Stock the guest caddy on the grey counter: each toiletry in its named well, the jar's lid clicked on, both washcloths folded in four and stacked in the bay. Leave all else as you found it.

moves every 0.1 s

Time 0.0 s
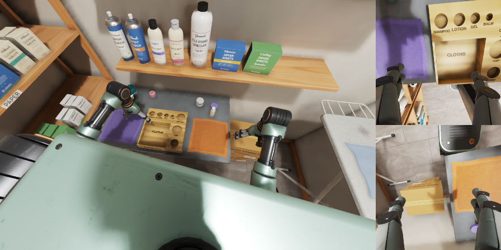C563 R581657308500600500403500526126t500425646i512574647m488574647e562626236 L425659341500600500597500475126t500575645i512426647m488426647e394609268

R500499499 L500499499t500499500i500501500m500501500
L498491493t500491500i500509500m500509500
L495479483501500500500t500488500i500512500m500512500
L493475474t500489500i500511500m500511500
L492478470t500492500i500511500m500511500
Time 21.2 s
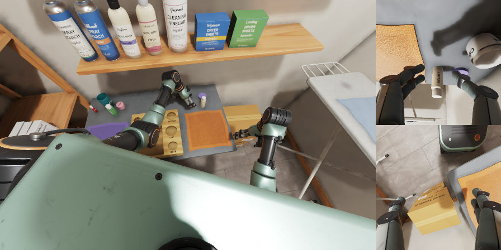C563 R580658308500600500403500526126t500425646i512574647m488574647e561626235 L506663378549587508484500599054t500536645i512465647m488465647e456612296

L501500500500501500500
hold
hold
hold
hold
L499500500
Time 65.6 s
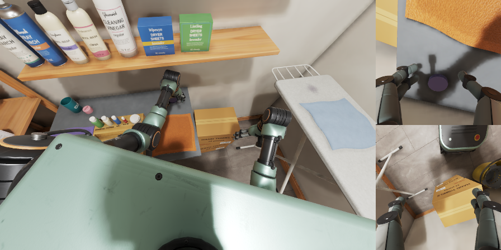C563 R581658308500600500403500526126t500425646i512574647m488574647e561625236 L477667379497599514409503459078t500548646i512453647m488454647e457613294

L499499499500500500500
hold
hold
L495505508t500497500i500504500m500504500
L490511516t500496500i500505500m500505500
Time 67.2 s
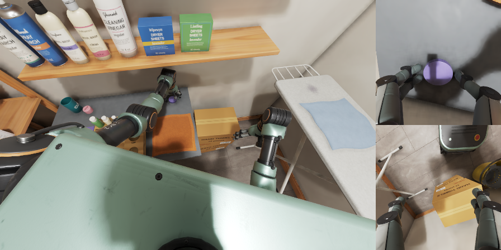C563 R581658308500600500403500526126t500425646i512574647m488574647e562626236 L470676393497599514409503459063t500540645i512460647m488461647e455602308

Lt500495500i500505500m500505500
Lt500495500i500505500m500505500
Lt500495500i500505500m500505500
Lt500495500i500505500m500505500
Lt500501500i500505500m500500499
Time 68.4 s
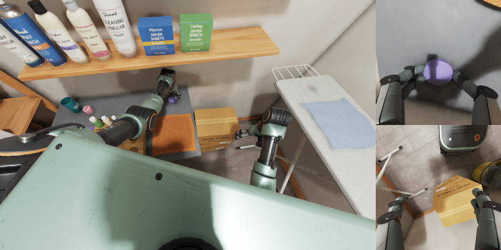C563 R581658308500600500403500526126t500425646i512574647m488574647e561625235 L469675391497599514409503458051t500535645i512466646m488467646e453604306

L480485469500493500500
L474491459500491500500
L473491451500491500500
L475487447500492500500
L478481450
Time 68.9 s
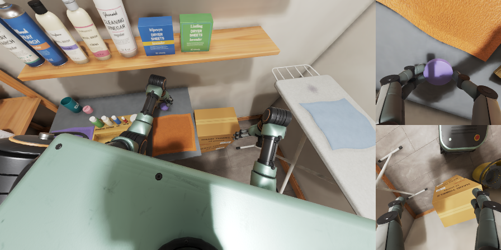C563 R581658308500600500403500526126t500425646i512574647m488574647e562626236 L458669372495599514416503446051t500535645i512466646m488467647e442620284

L479476455499498500500
L475473462499498500500
L469473469
L462475475499498500500
L458478479499497500500
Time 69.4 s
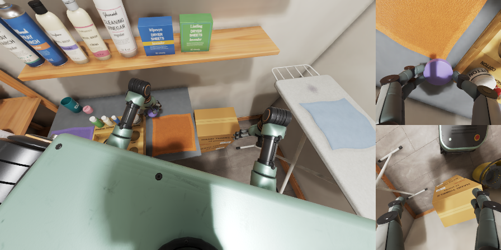C563 R581658308500600500403500526126t500425646i512574647m488574647e562625236 L442655350494599513419503442051t500535645i512467646m488467647e419621271

L457482484500497500500
L457485486500496500500
L462493488
L469503490499497500500
L479506493
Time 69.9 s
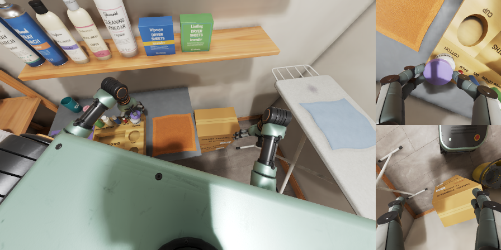C563 R581657308500600500403500526126t500425646i512574647m488574647e562626236 L423650344494599513422503438051t500535645i512467646m488467647e386601267

L490503497
hold
hold
hold
L501504499
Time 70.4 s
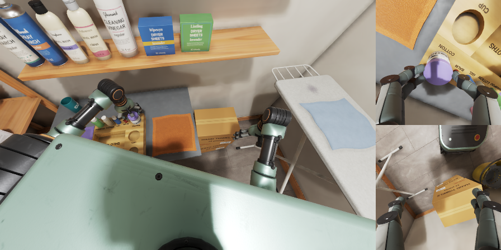C563 R581658308500600500403500526126t500425646i512574647m488574647e562625236 L419651343493599512423503437051t500535645i512467646m488467647e383598266

L501508499
L501509500
L501508499
L501507499
L500506499
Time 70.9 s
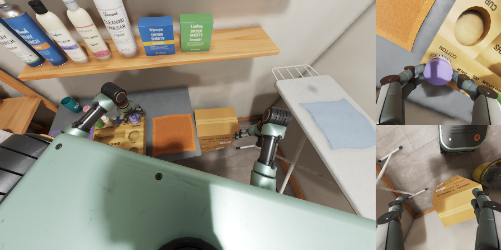C563 R581658308500600500403500526126t500425646i512574647m488574647e562625236 L419656343493599512423503437051t500535645i512467646m488467647e386602265

L500503499
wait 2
Lt500492499i500506499m500507499
Lt500497500i500502500m500503500
Lt500501500i500499500m500499500
Lt500502500i500498500m500498500
Lt500503500i500497500m500497500
Lt500504500i500496500m500496500
Lt500503500
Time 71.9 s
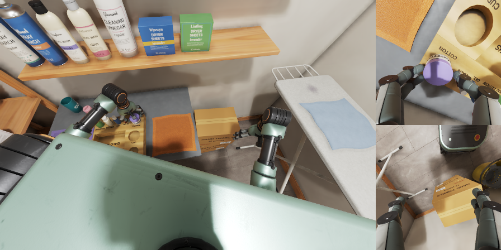C563 R581658308500600500403500526126t500425646i512574647m488574647e562626236 L419657343493599512423503437058t500538645i512463647m488464647e387603264

Lm500497500
hold
L500494499498500499500
L500490500496500497500
L501489500493500496500
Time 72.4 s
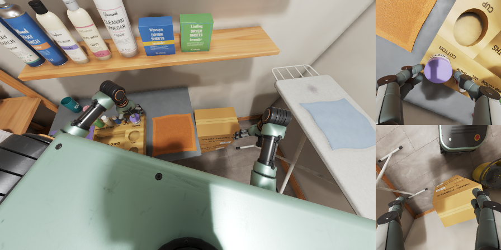C563 R581658309500600500403500526126t500425646i512574647m488574647e562626236 L419655343496600508423502437061t500540645i512461646m488461647e386601266

L501493499491500495500
L501496499493500497500
hold
hold
hold
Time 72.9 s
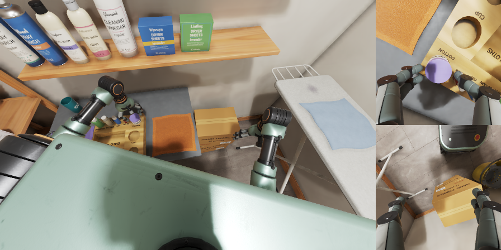C563 R581658308500600500403500526126t500425646i512574647m488574647e562625236 L419654343500600500423500437062t500540645i512461646m488461647e387601270

Lt500492500i500508500m500508500
Lt500488500i500512500m500512500
Lt500488500i500512500m500512500
L500498499t500499500i500501500m500501500
Lt500491498i500507499m500507499
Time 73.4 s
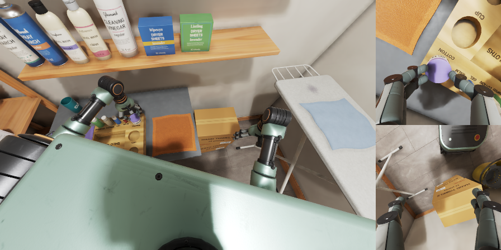C563 R581658308500600500403500526126t500425646i512574647m488574647e562625236 L419654343500600500423500437042t500530646i512471647m488471647e387601270

Lt500496500i500503500m500504500
Li500505500m500505500
Lt500495499i500505499m500505499
Lt500483494i500513496m500513496
Lt500496499i500503499m500503499
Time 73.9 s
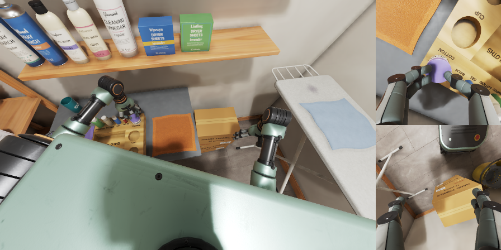C563 R581658308500600500403500526126t500425646i512574647m488574647e562625236 L419654343500600500423500437023t500519644i512480645m488480645e387601270

L500501499t500505502i500498501m500497501
L500504499
L501507499t500506502i500496502
L501508499
L500512499t500504501i500496501
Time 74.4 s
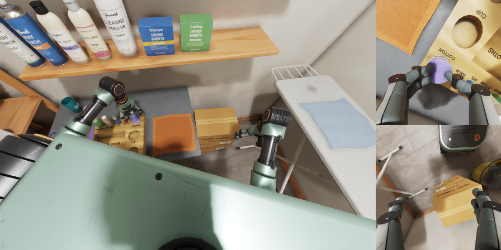C562 R581658309500600500403500526126t500425646i512574647m488574647e562626237 L419655344499600501423500437025t500522644i512480645m488480645e388603271

L500515498i500495502m500496502
L499515498t500504502m500495502
L499515498i500494503m500494503
L499510498t500504503i500493503
L499500498t500505503i500492503m500493503
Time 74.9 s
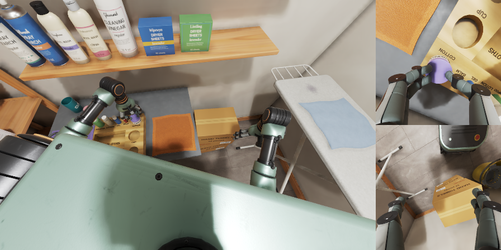C562 R581658309500600500403500526126t500425646i512574647m488574647e561626237 L419655344499600501423500437025t500522645i512480646m488480646e388603271

L499496498i500492503m500492503
Lt500505502i500493502
L501497498
L501498498t500498499m500498500
Li500502499m500502499
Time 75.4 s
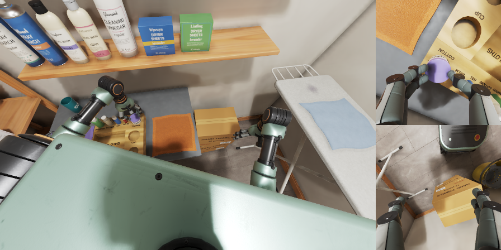C563 R581657309500600500403500526126t500425646i512574647m488574647e562625236 L419654343500600500423500437038t500527647i512472648m488473648e387601270

Lt500505498i500497498m500496498
Lt500514499i500489499m500488499
Lt500515499i500487499m500487499
Lt500510500
hold
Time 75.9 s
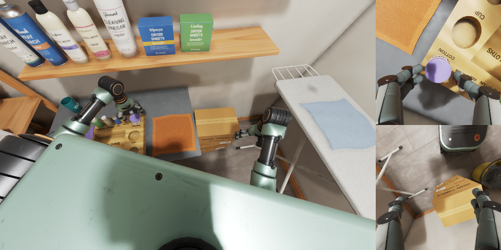C563 R581657308500600500403500526126t500425646i512574647m488574647e562625236 L419654343500600500423500437062t500540645i512461647m488461647e387601270

Lm500498500
L500503499
L501511499
L501512499
L500506499
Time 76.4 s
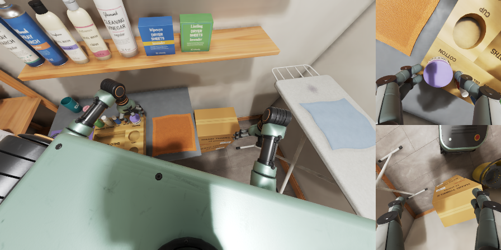C563 R581658308500600500403500526126t500425646i512574647m488574647e562626236 L419658343500600500423500436064t500541646i512460646m488460647e389604269

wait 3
Lt500495500i500505500m500505500
hold
Lt500495500i500505500m500505500
Lt500495500i500505500m500505500
Lt500498500i500505500m500505500
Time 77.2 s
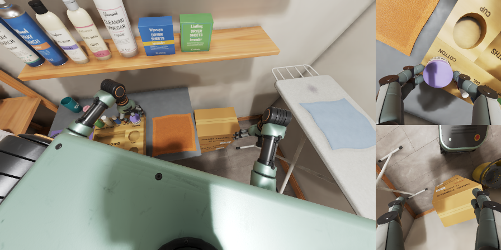C563 R581658308500600500403500526126t500425646i512574647m488574647e562625236 L419658343500600500423500437053t500536646i512466646m488465647e389604269

Lt500500499i500505500m500500499
Lt500497499i500501500m500502500
Lt500491498i500503499m500504499
Lt500487498i500506499m500508499
Lt500488498i500508499m500509499
L501496499t500489498i500509498
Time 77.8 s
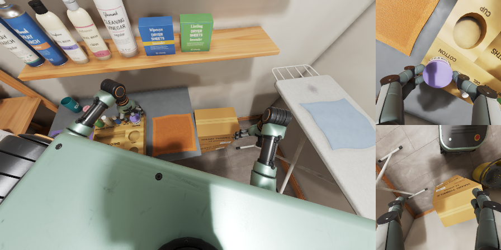C563 R581658308500600500403500526126t500425646i512574647m488574647e562625236 L419658343500600500423500437051t500534645i512467646m488466646e389604269

L501492499m500510498
L501491499
L500494499t500489498i500508499
L500497499
hold
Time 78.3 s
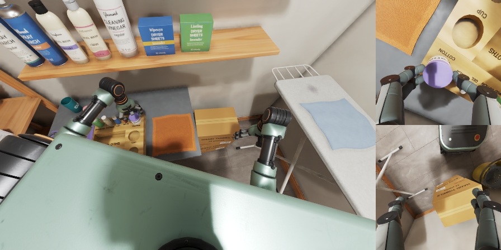C563 R581658308500600500403500526126t500425646i512574647m488574647e562625236 L419655343500600500423500437050t500534645i512467646m488466646e388602269

hold
hold
L500502499
L500505499
L500505499
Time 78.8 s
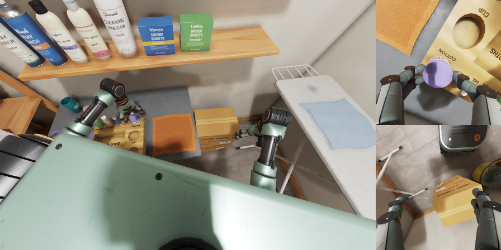C563 R581658308500600500403500526126t500425646i512574647m488574647e562625236 L419657343500600500423500437050t500534645i512467646m488466646e389603269

L501503499
hold
hold
hold
L500499499t500494499i500504499m500505499
Lt500501500i500501500m500501500
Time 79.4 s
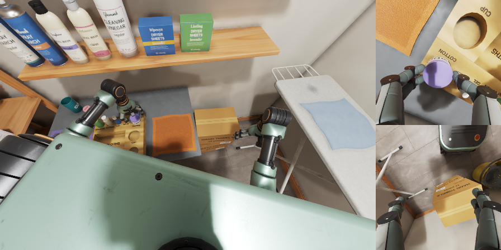C563 R581658308500600500403500526126t500425646i512574647m488574647e562625236 L419658343500600500423500437051t500534645i512467646m488466646e390604269

Lt500502500i500498500m500499500
Lt500502500i500497500m500497500
Lt500503500i500496500m500496500
Lt500507500i500492500m500492500
Lt500507500
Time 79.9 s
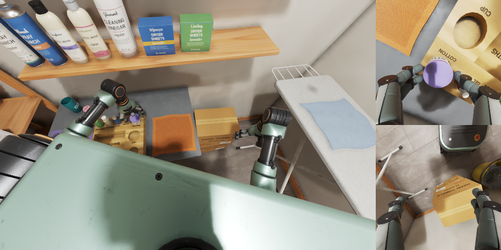C563 R581658308500600500403500526126t500425646i512574647m488574647e562625236 L419658343500600500423500437060t500539645i512463646m488462646e389604269

hold
Li500497500
hold
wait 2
L503493495
L508482490
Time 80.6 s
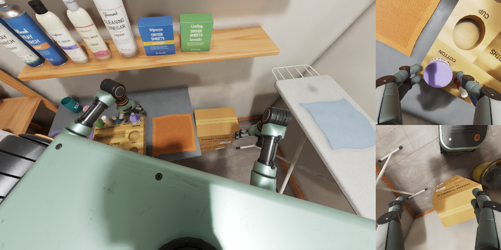C563 R581658308500600500403500526126t500425646i512574647m488574647e562626236 L420656342500600500423500437070t500544645i512457646m488457646e389603269

L512473485
L515468480
L514469482
L509471487
L503475495
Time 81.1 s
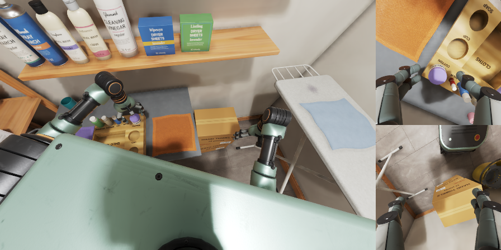C563 R581658309500600500403500526126t500425646i512574647m488574647e562626236 L426641334499600501423500437070t500544645i512457646m488457646e381595270

L499477501
L498482503
hold
hold
L500499498
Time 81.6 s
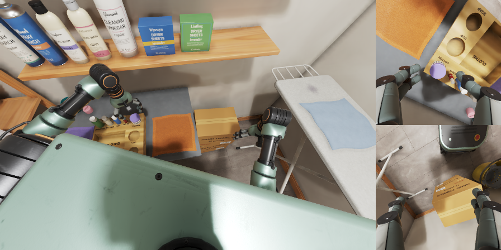C563 R581658308500600500403500526126t500425646i512574647m488574647e562625236 L425635335500600500423500436070t500544645i512457646m488457646e378589272

hold
hold
L500499499 B498503500
B491512500
B482524501
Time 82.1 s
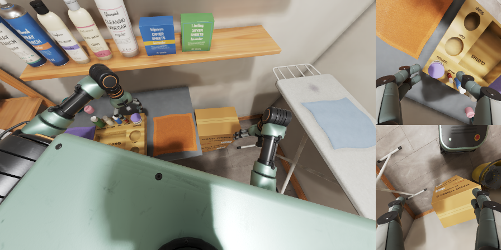C563 R580658308499600499403499526126t500425646i512574647m488574647e561625236 L424635335499600500423499436070t500544645i512457646m488457646e377589272

B473535501
B467542501
B465545501
B467544501
B471539501
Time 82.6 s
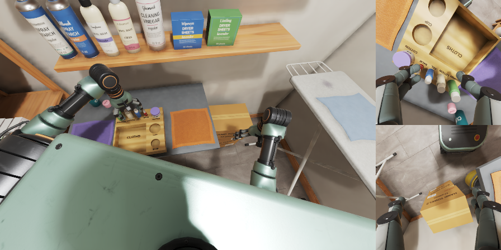C563 R581657309500600500403500526126t500425646i512574647m488574647e566626238 L426635336500600501423500437070t500544645i512457646m488457646e381589274

B478530501
B486518501
hold
hold
hold
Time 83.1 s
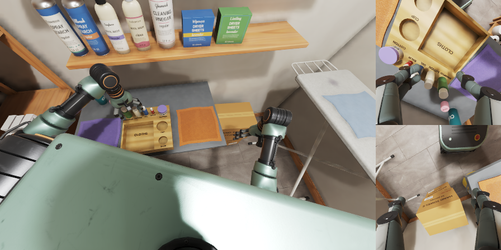C563 R581658309500600500403500526126t500425646i512574647m488574647e562625236 L426635335500600500423500437070t500544645i512457646m488457646e378589273

hold
hold
hold
hold
hold
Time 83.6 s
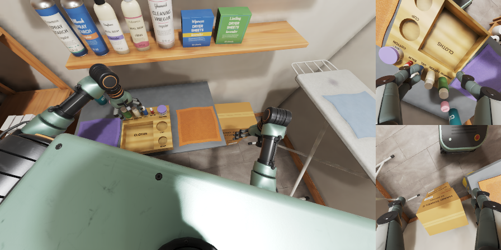C563 R581657308500600500403500526126t500425646i512574647m488574647e562626236 L425635335500600500423500437070t500544645i512457646m488457646e378589273

hold
hold
L493493507502499502500
L484488516505498504500
L473494527508498506500
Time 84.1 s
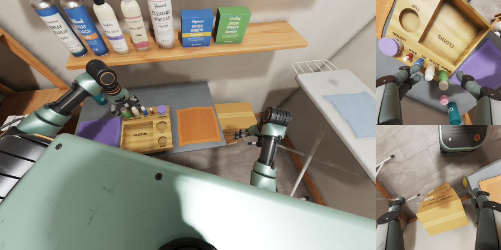C563 R581658308500600500403500526126t500425646i512574647m488574647e562626236 L420632341495600505424500435070t500544645i512457646m488457646e377586274

L464505534510499507500
L460517533511501508500
L458525529512503508500
L460530525511505507500
L463531520508507505500
